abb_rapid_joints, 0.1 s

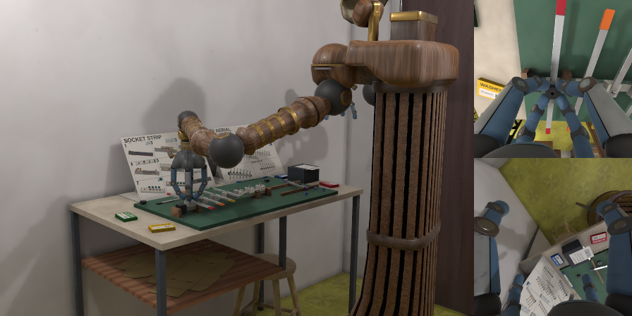R joints 102 116 -95 106 114 -79 -89, 450 -677 318, 0 0 -100, 0 100 0, 195, tips 0 -110 179, 109 0 179, 0 109 179, -109 0 179. L joints 71 71 -89 113 73 -98 165, 596 384 88, 0 -1 -100, 55 -83 0, 23, tips 0 21 179, 22 0 179, 0 -22 180, -22 0 180. Torso joints 342. Base. Camera -612 1918 573, 53 -83 -17, -84 -54 0
T_ROB_R: MoveAbsJ [101.9,116.1,-94.5,105.9,114.3,-79.1,-89.3], vmax, fine, tool0;
T_ROB_R: g_MoveTo 195.4;
T_ROB_R: Set_thumb [0.0,-109.6,178.9];
T_ROB_R: Set_index [109.4,0.0,179.0];
T_ROB_R: Set_middle [0.0,109.4,179.0];
T_ROB_R: Set_ring [-109.4,0.0,179.0];
T_ROB_L: MoveAbsJ [70.8,70.7,-88.8,113.5,72.9,-98.3,164.9], vmax, fine, tool0;
T_ROB_L: g_MoveTo 23.3;
T_ROB_L: Set_thumb [0.0,20.6,179.4];
T_ROB_L: Set_index [22.1,0.2,179.5];
T_ROB_L: Set_middle [0.4,-22.3,180.5];
T_ROB_L: Set_ring [-21.5,-0.2,180.1];
Set_torso [342.2];
Set_base [0.0,0.0,0.0];

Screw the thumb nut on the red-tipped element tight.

T_ROB_L: MoveAbsJ [70.8,70.7,-89.0,113.7,72.4,-98.2,167.0], vmax, fine, tool0;
T_ROB_L: g_MoveTo 8.5;
T_ROB_L: Set_thumb [0.0,16.7,175.4];
T_ROB_L: Set_index [14.1,0.2,174.5];
T_ROB_L: Set_middle [-0.6,-12.3,173.5];
T_ROB_L: Set_ring [-12.5,-0.2,174.1];
Set_base [0.0,-0.1,0.0];
